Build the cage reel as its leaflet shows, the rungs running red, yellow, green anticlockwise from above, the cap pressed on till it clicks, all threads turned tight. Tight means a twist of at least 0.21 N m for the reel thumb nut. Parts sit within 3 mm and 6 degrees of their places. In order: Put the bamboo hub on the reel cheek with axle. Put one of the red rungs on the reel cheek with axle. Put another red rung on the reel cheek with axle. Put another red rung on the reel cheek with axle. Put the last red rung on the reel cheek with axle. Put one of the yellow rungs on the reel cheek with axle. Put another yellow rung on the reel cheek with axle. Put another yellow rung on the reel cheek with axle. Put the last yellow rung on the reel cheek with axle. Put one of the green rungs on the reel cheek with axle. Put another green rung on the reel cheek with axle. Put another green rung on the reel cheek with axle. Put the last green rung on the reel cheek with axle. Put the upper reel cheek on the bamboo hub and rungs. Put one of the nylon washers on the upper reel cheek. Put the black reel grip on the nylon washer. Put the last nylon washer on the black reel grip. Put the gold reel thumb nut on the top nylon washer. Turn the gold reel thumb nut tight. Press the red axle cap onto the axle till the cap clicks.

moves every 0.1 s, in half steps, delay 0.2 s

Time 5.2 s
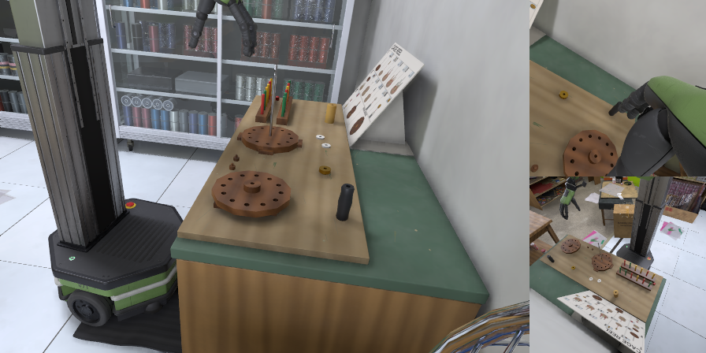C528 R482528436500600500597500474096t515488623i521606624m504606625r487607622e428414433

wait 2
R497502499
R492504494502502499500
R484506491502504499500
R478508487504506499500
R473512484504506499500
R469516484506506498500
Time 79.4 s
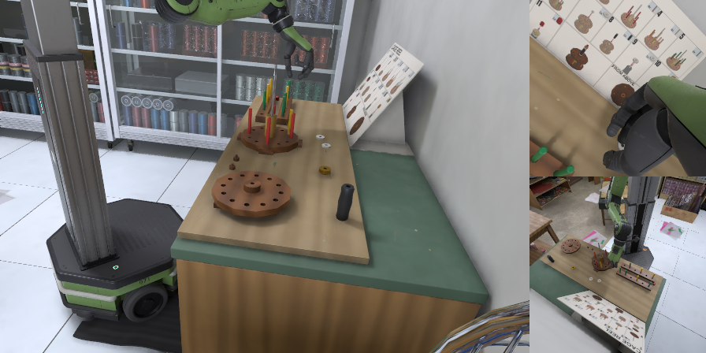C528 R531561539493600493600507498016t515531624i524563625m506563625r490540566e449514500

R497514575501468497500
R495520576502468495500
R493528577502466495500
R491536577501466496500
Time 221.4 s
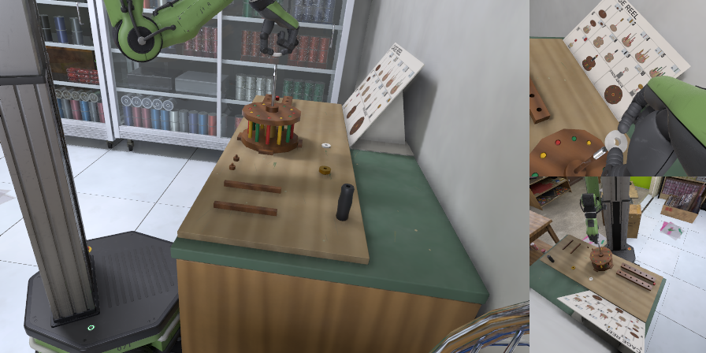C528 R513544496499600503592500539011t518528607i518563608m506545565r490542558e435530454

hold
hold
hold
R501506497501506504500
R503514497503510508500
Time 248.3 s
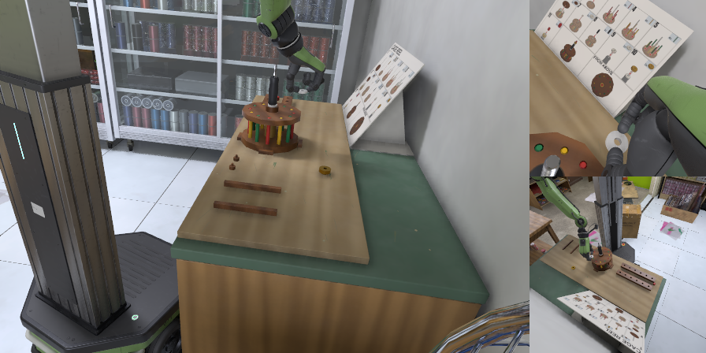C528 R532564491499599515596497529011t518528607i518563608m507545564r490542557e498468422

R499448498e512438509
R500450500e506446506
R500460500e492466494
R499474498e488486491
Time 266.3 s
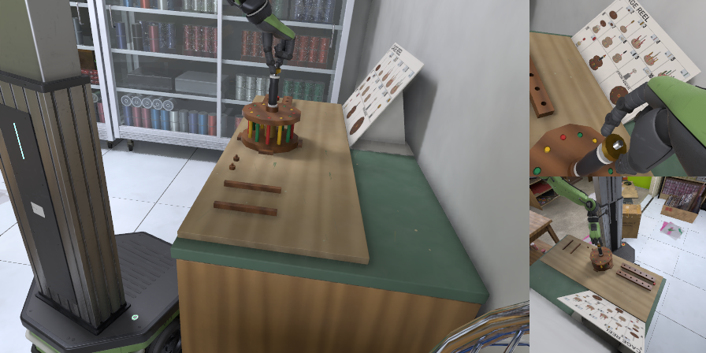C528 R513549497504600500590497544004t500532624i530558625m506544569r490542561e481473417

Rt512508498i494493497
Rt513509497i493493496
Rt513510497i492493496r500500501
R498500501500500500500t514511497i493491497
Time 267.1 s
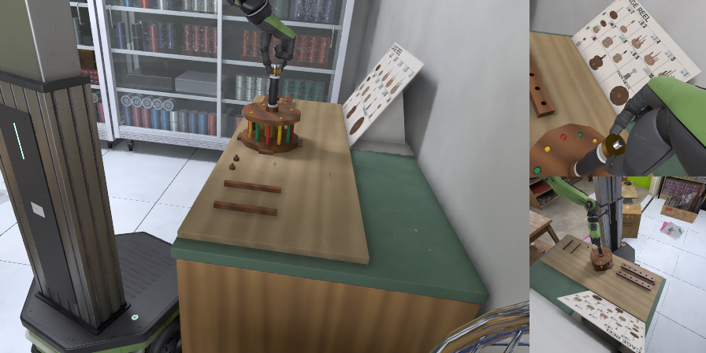C528 R513549497504600500589497545013t513527625i518565626m506544570r490542562e481473417

Rt503496500i499505500
R500500500t499496499i501504499
Rt491498499i507502499
Rt484503500i514497500
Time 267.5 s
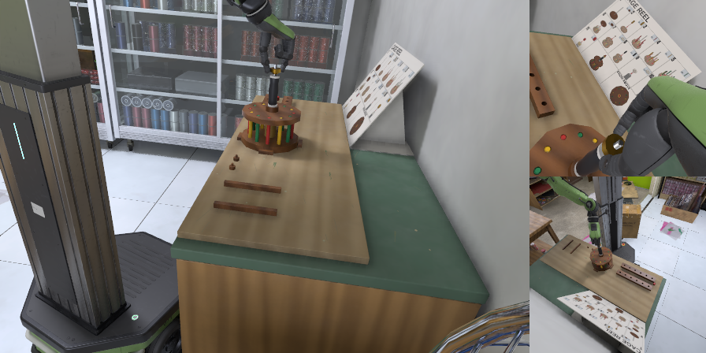C528 R513549498504600501589497545018t518524625i515569626m506545570r490542562e481473417

Rt482507500i516493500
Rt488509500i511491500
Rt498510500i502490499
Rt507513499i495488498
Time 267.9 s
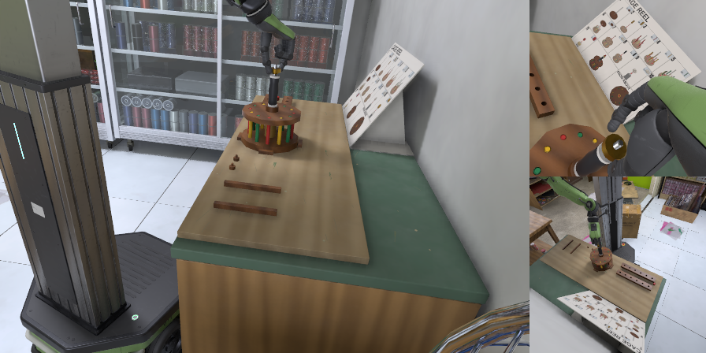C528 R513549497504600501589497545014t500526625i531566625m506545570r490542562e481473417

Rt510513499i492487497
Rt511508499i494492497
Rt512507499
R501500502t512507499i494493497
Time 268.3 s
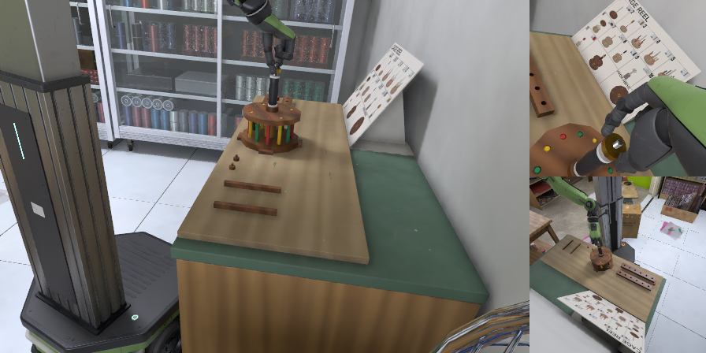C528 R513549497504600500589497545003t500533624i530558625m506545570r490542562e481473417

Rt513509498i494493497
Rt513510497i493493496
Rt514511496i493492496
Rt513512496i493490496
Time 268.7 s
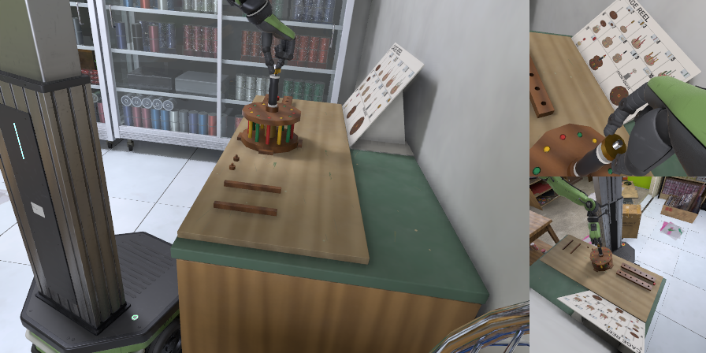C528 R513549497504600500589497545009t505529625i526561625m506545570r490542562e481473417

Rt511513497i494489497
Rt509514496
Rt504499500i498502500
Rt502496500i499505500m500500501
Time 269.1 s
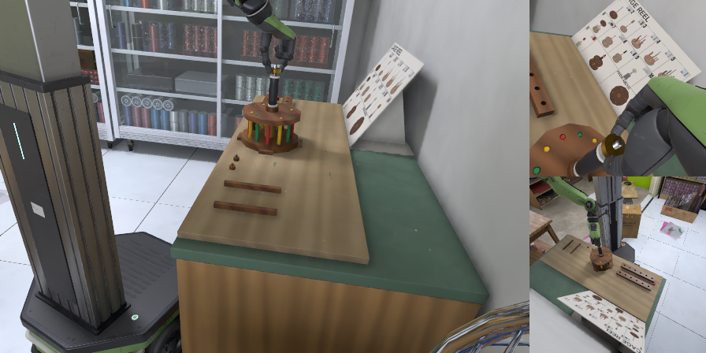C528 R513549497504600500589497545014t515526625i516565625m506545570r490542562e481473417

Ri499505500
Rt495497500i505503500
Rt487501500i512499500
Rt482506500i516494500
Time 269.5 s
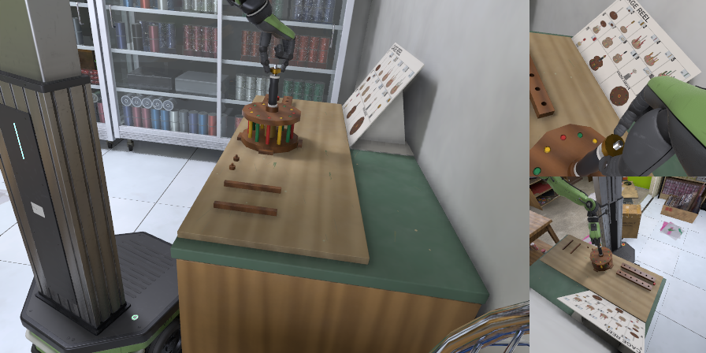C528 R513549498504600501589496545019t517523625i514569625m506545570r490542562e481473418

Rt485508500i514493500
Rt494510499i506491499
Rt504512499i498489498
Rt510513499i493487497
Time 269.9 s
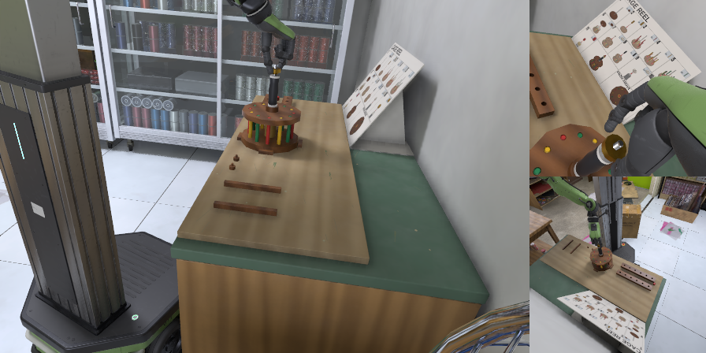C528 R513549498504600501589497545011t499528625i532564626m506544570r490542562e481473418

Rt512509500
Ri494493497
Rt512508499i494493497
Rt512508498i493493497
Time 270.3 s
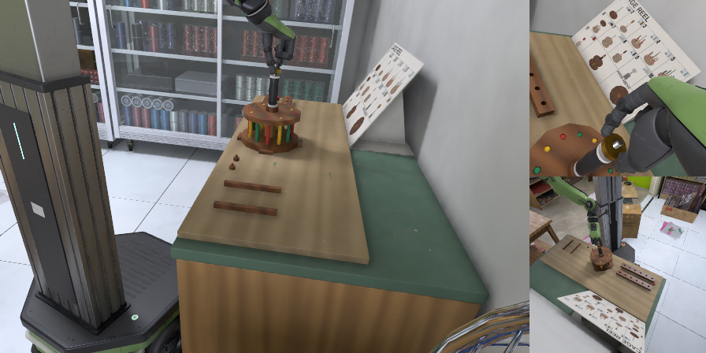C528 R513549497504600500589497545004t501532625i530558625m506544570r490542562e481473417

Rt513509497i493493496
Rt513510496i492492496
Rt514512496i493491496
Rt512513496i494490496
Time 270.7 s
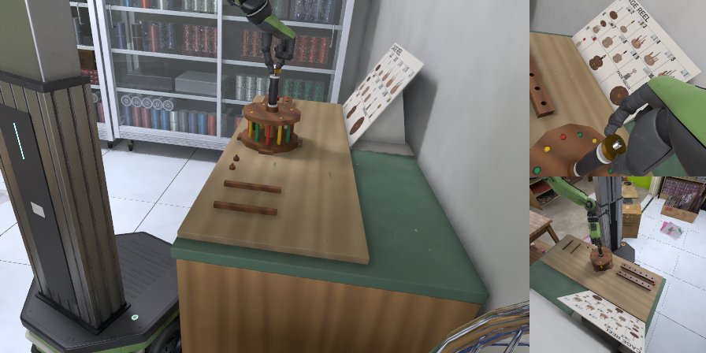C528 R513549497504600500589497545010t506528625i524562625m506544570r490542562e481473417

Rt510514497i496489497
Rt505500500i497502500
Rt503498500i499504501
Rt502496499i499505500
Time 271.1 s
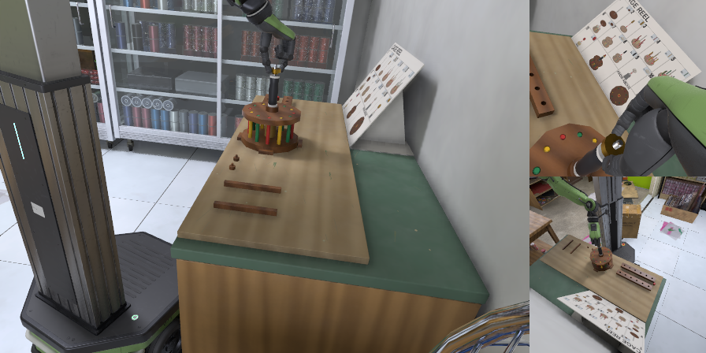C528 R513549497504600500589497545014t516526625i515565625m506544570r490542562e481473417

Rt498497500i502504500
Rt490499500i509501500
Rt483504500i515496500
Rt483508500i516492500
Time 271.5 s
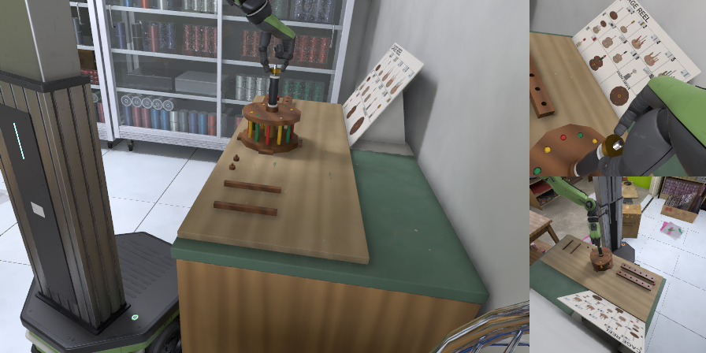C528 R513549498504600501589497545020t516522624i516570625m506545570r490542562e481473417

Rt490509499i509492499
Rt500511500i500490499
Rt508513499i494488497
Rt510513499i492487497
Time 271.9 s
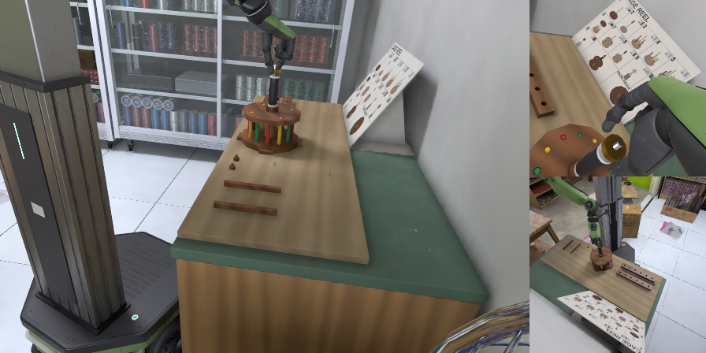C528 R513549498504600501589497545009t498529624i533562625m506545570r490542562e481473417

Rt512508499i495492497
Ri495493497
Rt513508498i494493496
Rt513509498i493493497
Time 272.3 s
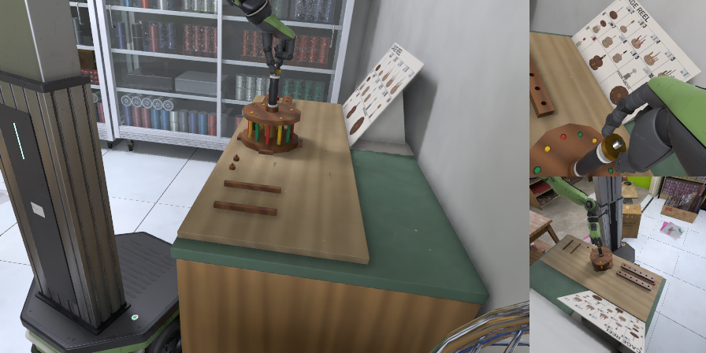C528 R513549497504600500589497545005t501531624i529558625m506545570r490542562e481473417

Rt513510497i492493496
Rt513511497i492491497
Rt512512496i493490496
Rt511513496
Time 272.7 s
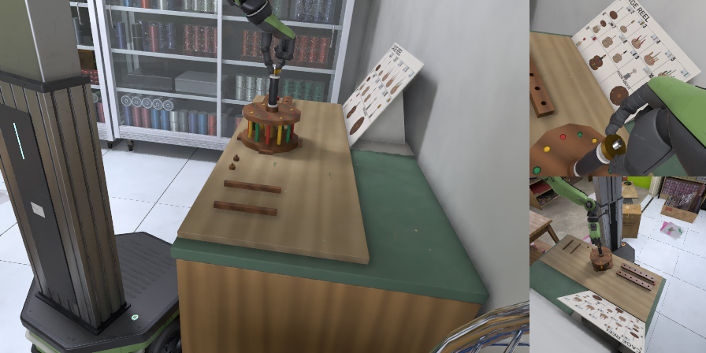C528 R513549497504600500589497545011t508527625i523563625m506545570r490542562e481473417

Rt509514496
Rt504499500i499503500
Rt502496500i498506500
R499500503t500496500i499505500
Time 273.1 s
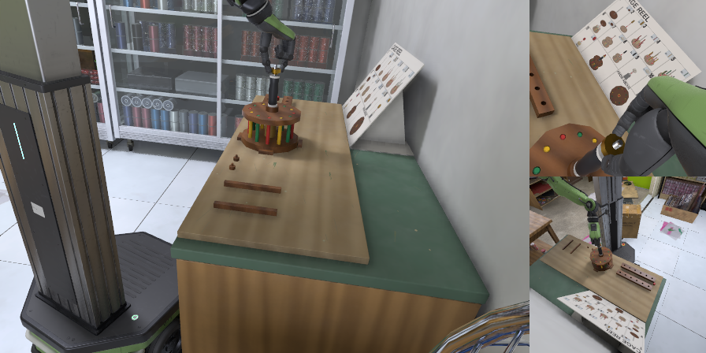C528 R513550497504600500589497545014t516526624i516565625m506545570r490542562e481473417

Rt493498500i505503500
Rt485502500i513498500
Rt482507500i517494500
Rt487509500i513492500
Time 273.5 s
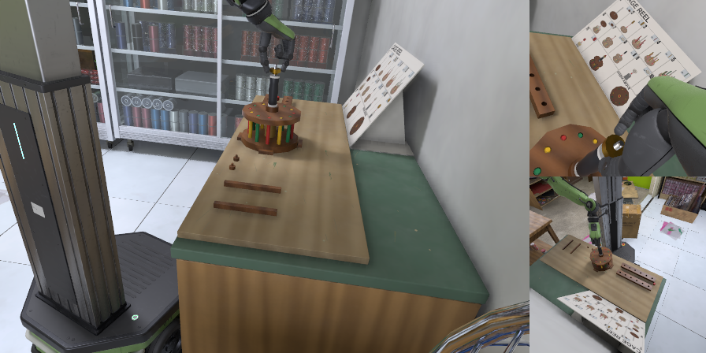C528 R513549498504600501589496545020t514522624i518570625m506545570r490542562e481474418

Rt496510499i504491499
Rt506512499i496488498
Rt510513499i492487497
Rt512509500i494491498
